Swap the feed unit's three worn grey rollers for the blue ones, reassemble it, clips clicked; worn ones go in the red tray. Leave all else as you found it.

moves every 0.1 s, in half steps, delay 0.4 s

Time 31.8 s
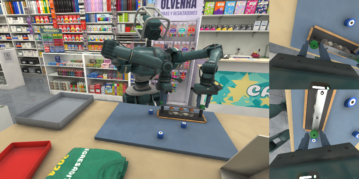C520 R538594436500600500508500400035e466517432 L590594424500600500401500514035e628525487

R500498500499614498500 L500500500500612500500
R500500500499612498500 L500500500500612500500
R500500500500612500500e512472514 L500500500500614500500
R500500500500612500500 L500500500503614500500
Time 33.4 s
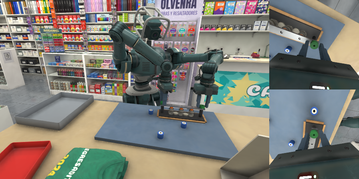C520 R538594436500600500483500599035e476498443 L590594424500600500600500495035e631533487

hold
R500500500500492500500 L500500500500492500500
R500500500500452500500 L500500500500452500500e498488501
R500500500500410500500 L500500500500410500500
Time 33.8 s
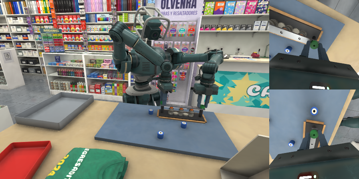C520 R538594436500600500482500598025e476498443 L590594424500600500600500495026e631533487

R500500500500392500500 L500500500500390500500
R500500500500388500500 L500500500500388500500
R500500500500388500500 L500500500500388500500
R500500500500388500500 L500500500500386500500
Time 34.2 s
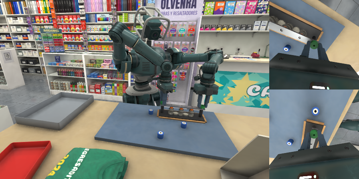C520 R538594436500600500476500597024e475499442 L590594424500600500600500501026e631532487

R500500500500386500500 L500500500500388500500e496488498
R500500500501386502500 L500500500500388500500
R500500500501388502500 L500500500499386498500
R500500500501388502500e494518492 L500500500500386500500
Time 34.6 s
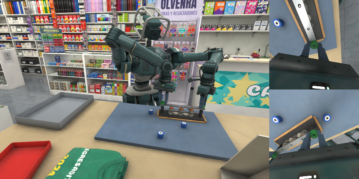C520 R538594436500600500409500541024e471505438 L590594424500600500560500580026e630531488

R500500500501386502500 L500500500500388500500
R500500500500386503500 L500500500500388500500e493484498
R500500500498388501500 L500500500500386500500
R502500499498388501500 L500500500500386500500
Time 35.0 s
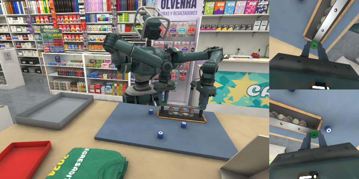C520 R538594436500600500405500468024e468512435 L590594424500600500490500600026e630528488

R502500499498386501500 L500500500500386500500
R502500499498386501500e499514496 L500500500500388500500
R502500499498386501500 L500500500500388500500e492480499
R501500502498388501500 L500500500500386500500
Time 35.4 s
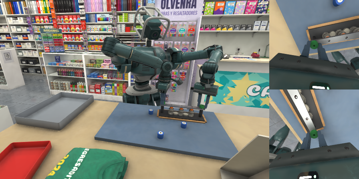C520 R538594436501600500470500405024e466516433 L590593424500600500413500550026e629525488

R501500502500388500500 L500500500502386499500
R501500502500386500500 L500500500502386499500
R502500499498386501500e500512497 L500500500500388500500
R502500499498386501500 L500500500500388500500
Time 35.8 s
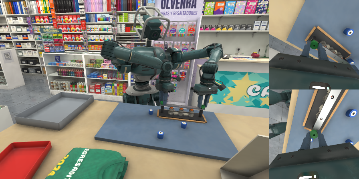C520 R538594436500600500543500410024e465520432 L590593424500600500402500479026e628523488

R500500500498388501500 L500500500500388500500e486478499
R500500500498388501500 L500500500502386499500
R500500500500386503500 L500500500502386499500
R500498500500394503500e502504499 L500500500500394500500
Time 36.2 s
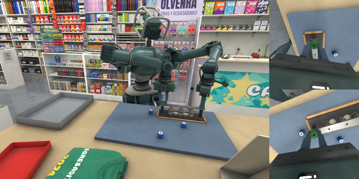C520 R538594436500600500596500472024e464523430 L590593424500600500452500413026e626519488

R500500500498434501500 L500500500500434500500
L500500500500476500500
hold
hold
